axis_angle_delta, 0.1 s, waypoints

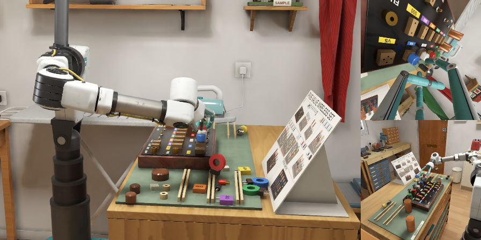R 549 -228 129, 13 82 -56, 8 55 83, 53, tips 0 53 155, 21 7 205, -22 7 205. Base. Camera 619 -1799 527, -9 97 -23, 100 9 1

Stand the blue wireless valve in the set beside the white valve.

position: 0.0 0.1 -0.3; gripper: 3.8; thumb: 0.0 0.0 0.0; index: -2.2 -0.3 -0.5; middle: 2.2 -0.3 -0.5
base: 0.0 0.0 0.0
